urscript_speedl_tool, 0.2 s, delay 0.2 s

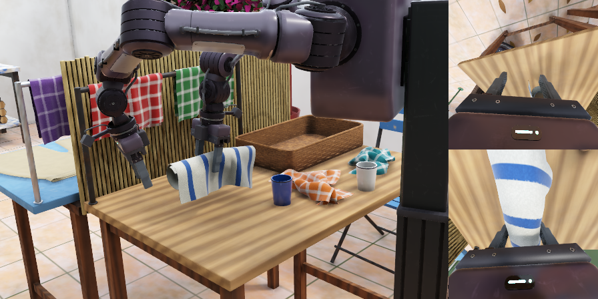R -72 458 1353, -16 99 -4, 67 8 -73, 62. L -222 425 1176, 24 97 10, -39 0 92, 69. Camera 583, -2 29 96, 100 5 0

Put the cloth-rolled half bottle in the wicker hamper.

speedl(in_tool([0.130, -0.026, -0.080, -0.15, 0.00, 0.02]), a=5) # right
rq_move(135) # right
speedl(in_tool([0.000, 0.000, 0.000, 0.00, 0.00, 0.00]), a=5) # left
rq_move(95) # left
